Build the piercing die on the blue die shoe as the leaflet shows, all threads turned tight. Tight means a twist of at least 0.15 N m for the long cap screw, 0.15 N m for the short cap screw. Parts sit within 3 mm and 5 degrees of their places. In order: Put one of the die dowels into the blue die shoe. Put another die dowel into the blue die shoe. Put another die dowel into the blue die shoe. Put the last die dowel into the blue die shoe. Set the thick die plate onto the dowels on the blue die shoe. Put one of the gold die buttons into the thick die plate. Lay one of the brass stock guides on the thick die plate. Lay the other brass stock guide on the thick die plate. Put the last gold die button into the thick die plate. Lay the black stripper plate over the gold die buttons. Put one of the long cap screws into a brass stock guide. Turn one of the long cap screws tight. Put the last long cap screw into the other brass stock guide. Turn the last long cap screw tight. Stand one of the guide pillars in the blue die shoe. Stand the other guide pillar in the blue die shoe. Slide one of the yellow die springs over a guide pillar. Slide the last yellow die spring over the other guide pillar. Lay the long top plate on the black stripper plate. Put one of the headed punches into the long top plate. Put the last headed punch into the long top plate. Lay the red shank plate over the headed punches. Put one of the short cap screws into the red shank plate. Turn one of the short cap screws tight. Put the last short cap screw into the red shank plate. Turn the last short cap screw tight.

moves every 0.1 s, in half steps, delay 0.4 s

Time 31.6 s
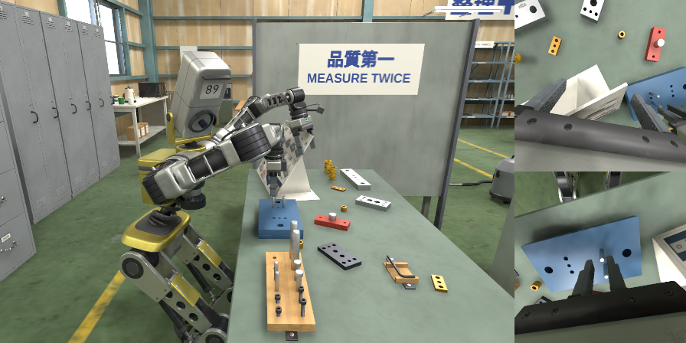C516 R513603521501600500507500600023e493542452 L550576567525595484448500415110e498542634

R474484425500534500500e446490435
R477486422500536500500
R478490420499536501500
R482494422500534503500
R485496421500534500500
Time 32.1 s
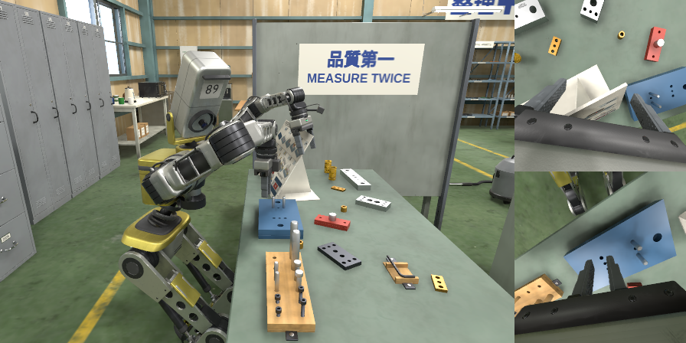C516 R505598502501600500538500593023e481539434 L550576566525595484448500415110e498542634

R489498420500534500500e438516446
R493500418499534501500e440518453
R496500418499534501500e443524459
R499500418499534501500
R503500419499534499500
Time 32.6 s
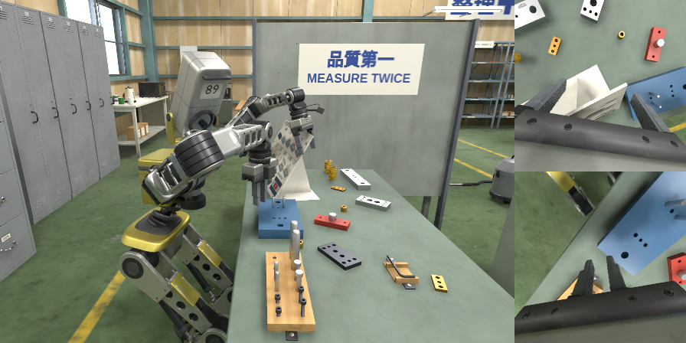C516 R501596480501600500566500575023e465542417 L550576566525595484448500415110e498542634

R508502420499536499500
R512506419500536500500
R513508420499534501500
R518512421499534501500e471518487
R521516424500534500500
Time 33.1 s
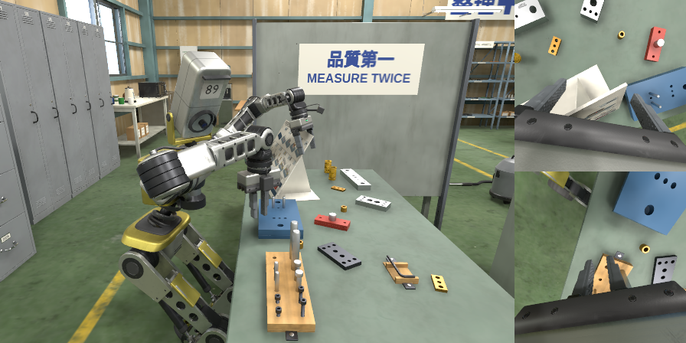C516 R501596457500600500587500549023e450551407 L550576566525595484448500415110e498542634

R521518427499534499500
R519518431499530499500
R520516440499526499500
R518514451500524500500
R514512461500518500500
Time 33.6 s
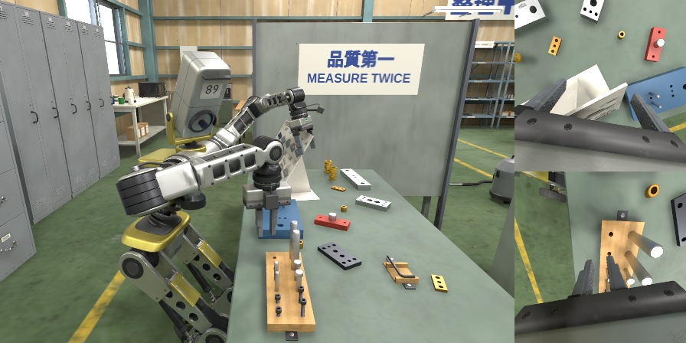C516 R505600436500600500598500518023e442557403 L550576566525595484448500415110e498542634

R509508473499512499500
R504504487
R501500499500502500500
hold
R500500500
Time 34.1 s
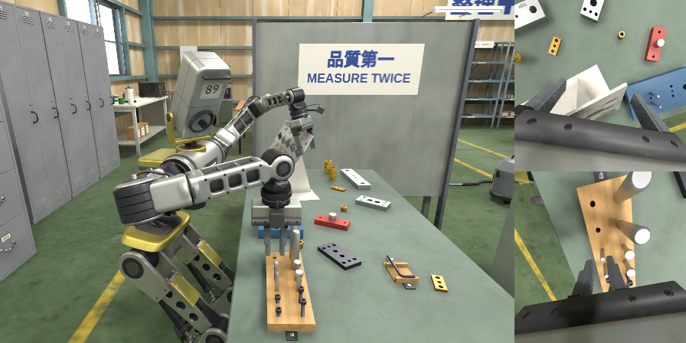C516 R509604423500600500600500498023e441560402 L550576566525595484448500415110e498542634

R500506500
R501522501
R501532501499500501500
R500532500
R501528501
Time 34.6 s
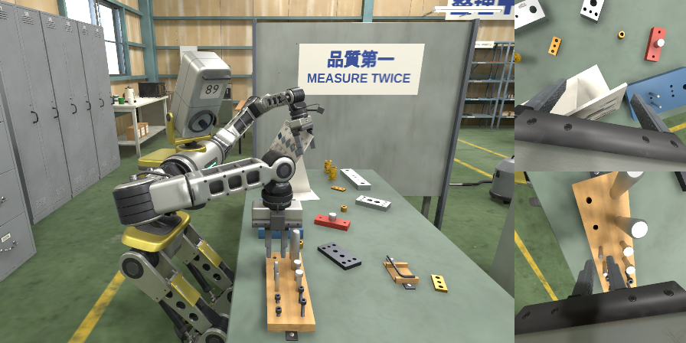C516 R509604423500600500600500497023e441560402 L550576566525595484448500415110e498542634

R501524501
R500516500
R500506500
hold
R500500500500500500478
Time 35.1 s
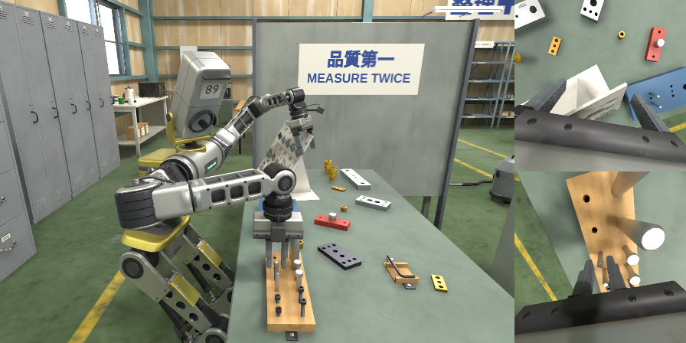C516 R510613423499600500600501497023e442563402 L550576566525595484448500415110e498542634

hold
hold
hold
hold
hold
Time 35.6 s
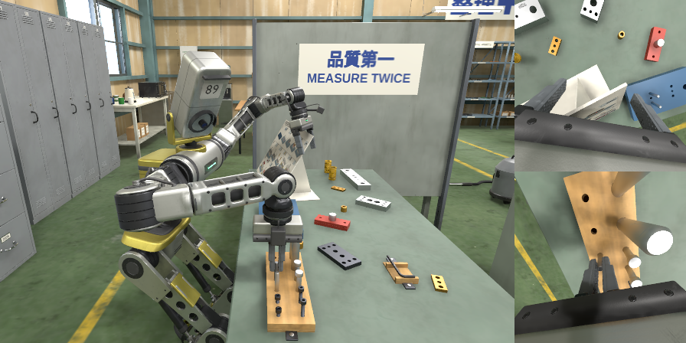C516 R510613423499600500600501497009e441563401 L550576566525595484448500415110e498542634

R500492500
R500482500e500488503
R500470500
R499464504
R493468526
R487476550
R482478570
R480478582
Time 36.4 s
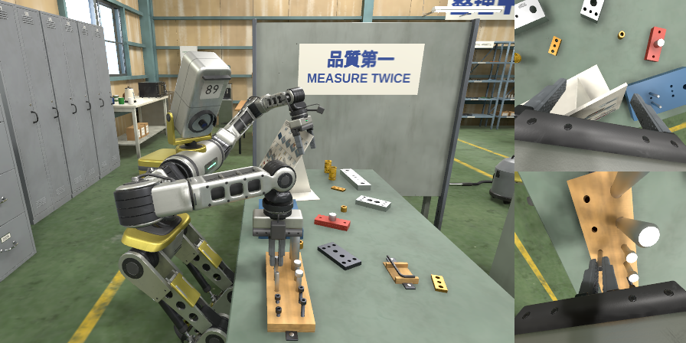C516 R510607423500600500600500497009e441561402 L550576566525595484448500415110e498542634

R480480593e525468514
R483484601e533460520
R492490604e547458526
R501496606501500499500e557458536
R511500607e569458546
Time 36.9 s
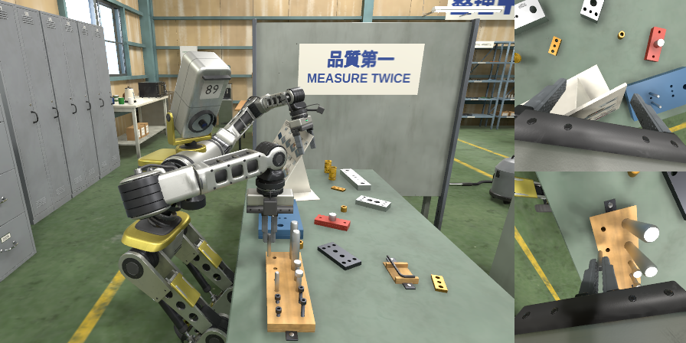C516 R505601443500600499600500497009e445555404 L550576566525595484448500415110e498542634

R520500605e576460556
R532502602e579464564
R538504597e577472570
R544508589e570482569
R543510577e560490565
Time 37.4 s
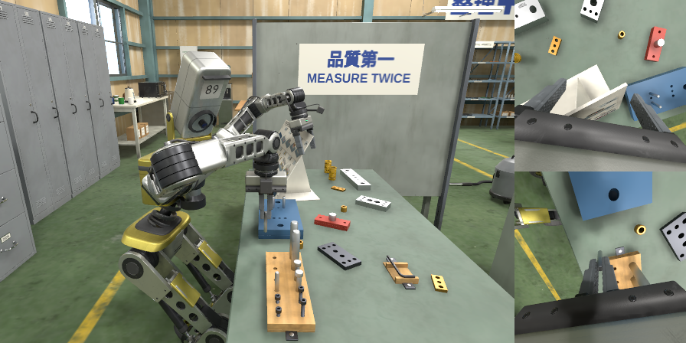C516 R506600472500600499600500497009e462543415 L550576566525595484448500415110e498542634

R540510563
R535508551501498499500
R527508541
R521506533
R517504523
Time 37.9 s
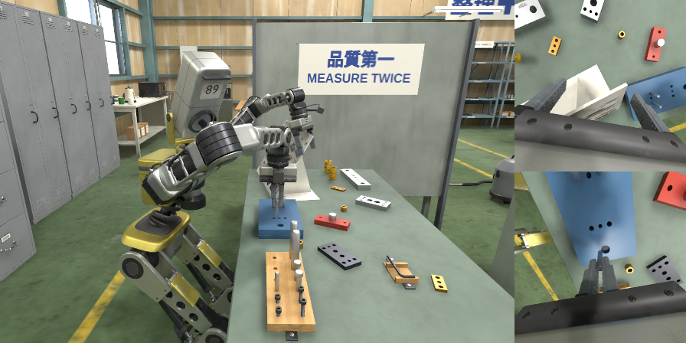C516 R517602494500600499600500497009e480538433 L550576566525595484448500415110e498542634

R512504516
R508502510
hold
hold
hold
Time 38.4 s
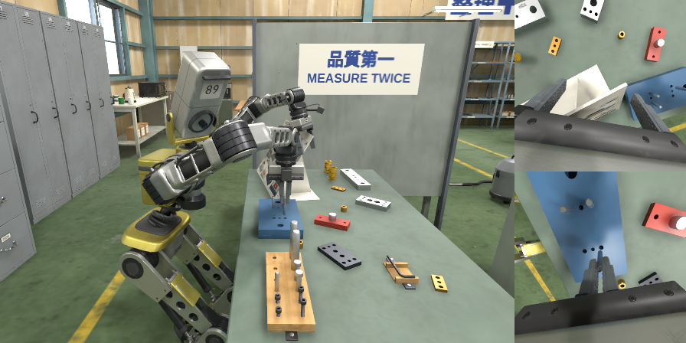C516 R523604502500600499600500498009e486539441 L550576566525595484448500415110e498542634

R499502499
R499506499
R501510499499500501500
R501512499
R500512500
R500512500
R500512500
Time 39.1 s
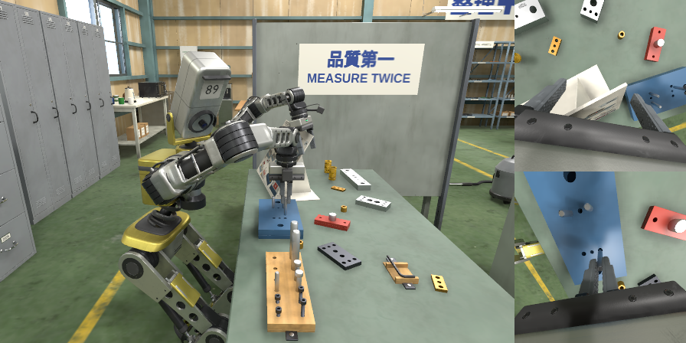C516 R523604503500600499600500498009e487540441 L550576566525595484448500415110e498542634

R500512500
R499512499
R499510499
R500510500
R500512500
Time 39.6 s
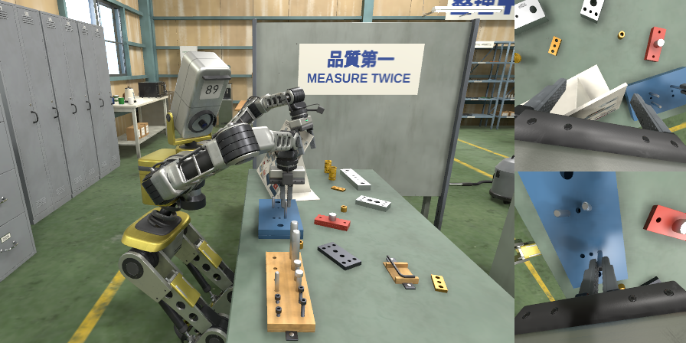C516 R523608503500600499600500498009e488541441 L550576567525595484448500415110e498542634

R500512500
R499510499
R499506499
hold
hold
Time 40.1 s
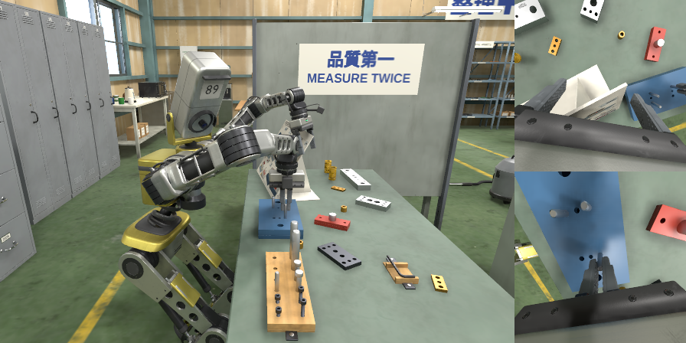C516 R523611503500600499600500498009e489543441 L550576566525595484448500415110e498542634

R500502500499500501514
hold
R500500500
hold
R500496500
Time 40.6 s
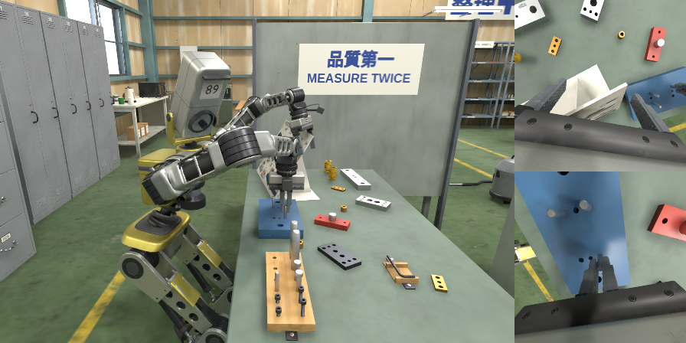C516 R523612503500600499600500498022e489543441 L550576566525595484448500415110e498542634

R500486500
R500476500e492484503
R500466500
R498462496
R486472474
R472484453
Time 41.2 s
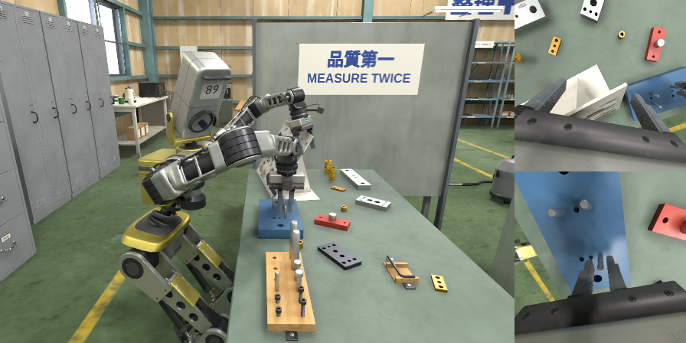C516 R523610503499600499600501498023e488541441 L550576566525595484448500415110e498542634

R462488435
R458488424
R455488413e432506427
R456490406e423512427
R460494401e420524430
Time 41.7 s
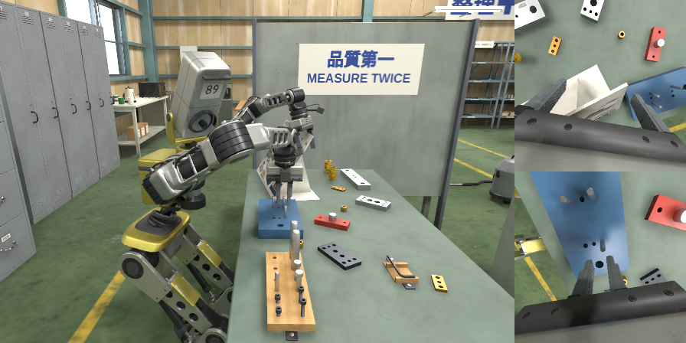C516 R519603495500600499600500498023e480539433 L550576566525595484448500415110e498542634

R468496398
R475498396
R482500395500502500500
R491500391
R498502393e444538473
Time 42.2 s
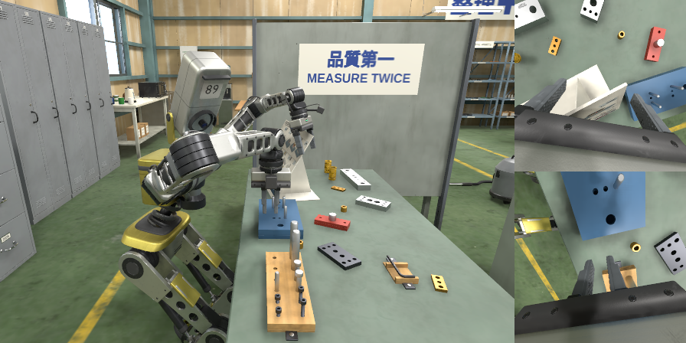C516 R506600468500600499600500498023e459545413 L550576566525595484448500415110e498542634

R507504395e457528482
R512506398e468526487
R516510406e478522491
R517512416499500501500
R517510428
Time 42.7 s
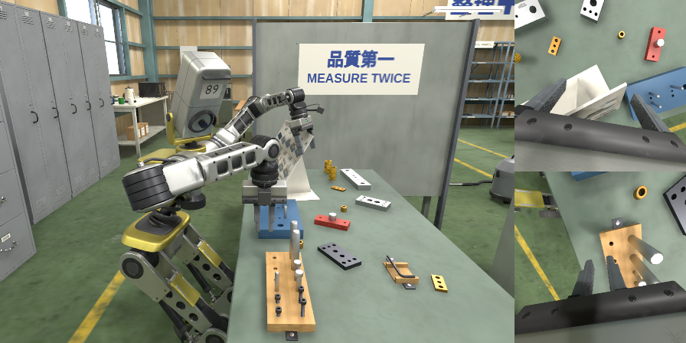C516 R503600442500600500600500497023e442556403 L550576566525595484448500415110e498542634

R516508441
R512506454
R510506466
R505504483
hold
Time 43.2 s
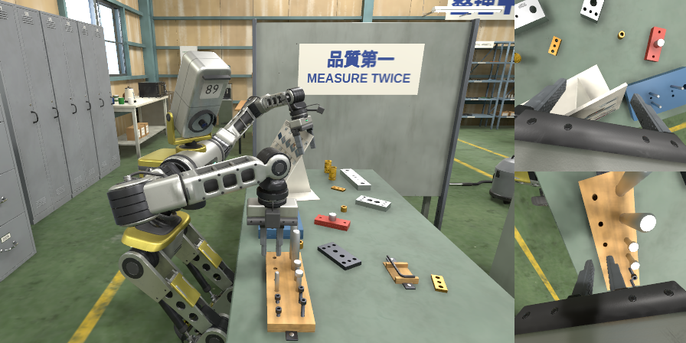C516 R507603419499600500600501497023e439561402 L550576566525595484448500415110e498542634

R500498500
hold
hold
R500504500
R501518501
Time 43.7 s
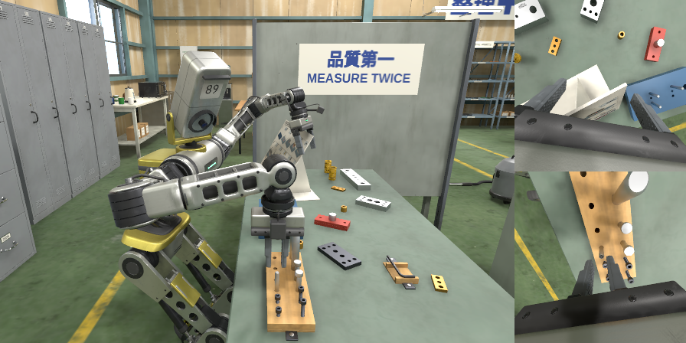C516 R509604413499600500600501497023e439561402 L550576566525595484448500415110e498542634

R503532500501500499500
R503536500
R501532501
R501524501
R501518501
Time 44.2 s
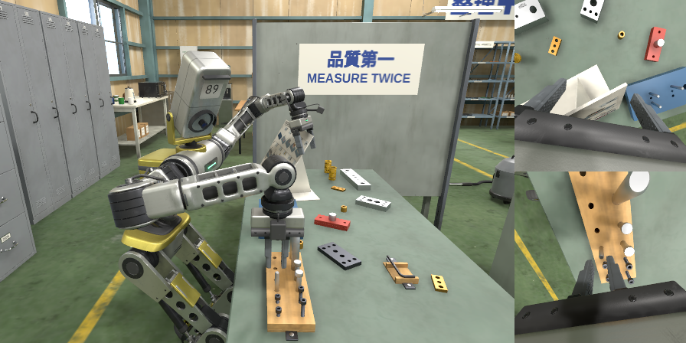C516 R509606413500600500600500497023e439563401 L550576566525595484448500415110e498542634

R500512500
hold
hold
R500498500500500500478
hold
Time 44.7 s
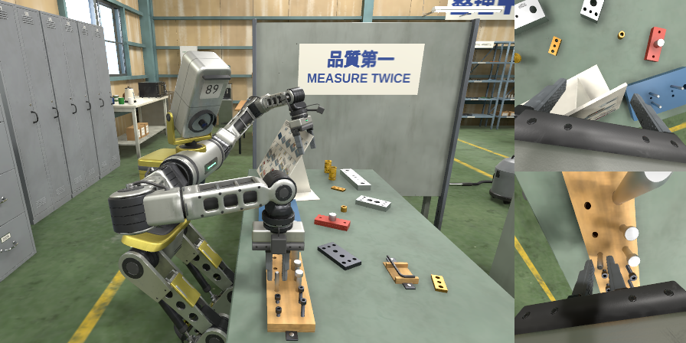C516 R510613413500600500600500497023e439565401 L550576566525595484448500415110e498542634

hold
hold
hold
hold
R500492500
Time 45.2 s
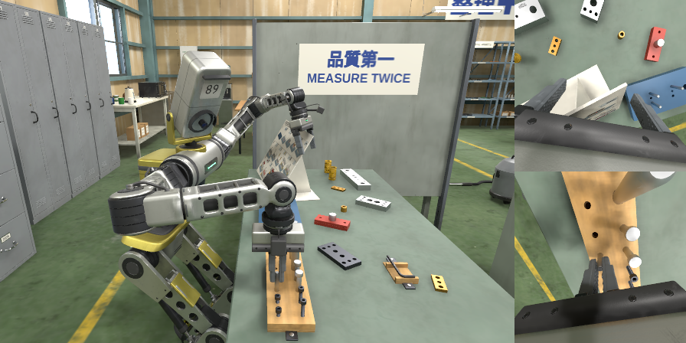C516 R509613413500600500600500497009e438565401 L550576566525595484448500415110e498542634

R500482500
R500470500
R500464506
R501470525e506478505
R501478547e510476507
R503480565
R504480579
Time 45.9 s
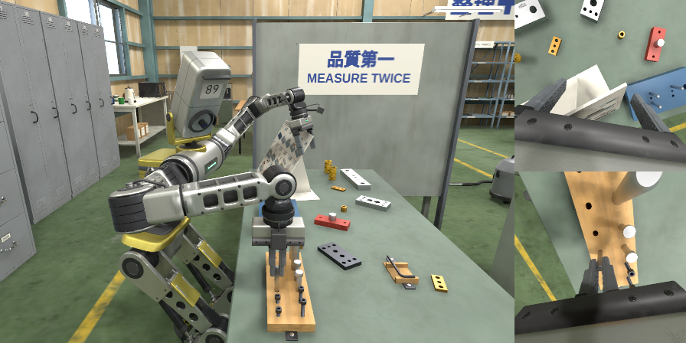C516 R510607413500600500600500497009e439563401 L550576566525595484448500415110e498542634

R504480590
R504482596
R505488599
R503494600e547464526
R503498600e550462532
